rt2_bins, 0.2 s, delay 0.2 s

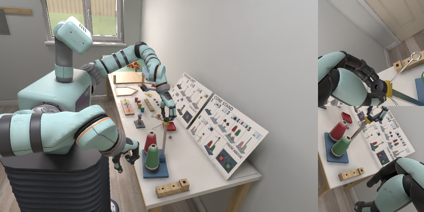R 331 -336 312, 0 1 -100, 69 72 0, 18, tips 13 18 104, 13 61 105, 5 37 62. L 470 -9 278, 1 1 -100, -65 76 1, 19, tips 13 -23 104, 19 -56 105, 5 -54 105. Base. Camera 377 -724 701, 7 89 -46, 100 -3 8

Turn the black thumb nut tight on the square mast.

0 128 128 128 128 128 128 197 128 128 128 128 128 128 128 128 128 128 128 128 128 129 53 241 128 128 128 128 128 128 128 128 128 128 128 128
